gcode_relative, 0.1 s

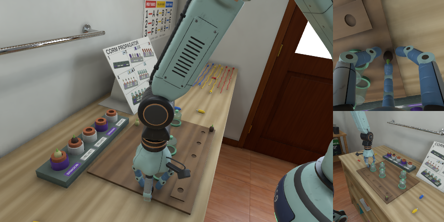R 408 104 28, -1 -1 -100, 71 70 -1, 32, tips 0 -24 146, 21 12 147, -21 12 147. Base. Camera 279 454 481, 26 -83 -49, -93 -35 11

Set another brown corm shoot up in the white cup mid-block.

G91 G1 X0.0 Y0.0 Z0.0 A0.0 B0.0 C0.0 S25.0
M100 (thumb) 0.0 4.3 -0.1
M100 (index) -4.9 -2.9 0.0
M100 (middle) 4.2 -2.7 0.5
